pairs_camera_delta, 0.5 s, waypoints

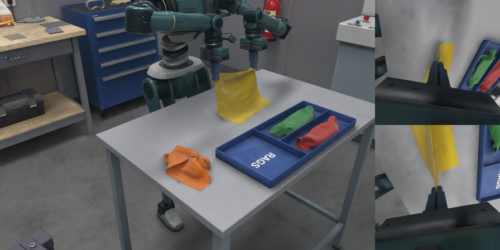R 110 -186 1333, 9 90 43, 66 27 -70, 2. L 285 -256 1477, 9 91 42, 66 26 -70, 3. Base. Camera 665, -2 -87 -49

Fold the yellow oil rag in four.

R: position x=-16 y=+13 z=+29 rotation rx=+2.0 ry=-1.0 rz=+1.8 grip=-2 | L: position x=-16 y=+14 z=+29 rotation rx=+2.1 ry=-1.3 rz=+1.7 grip=-2 | base forward=+0 left=+0 turn_left=+0.0
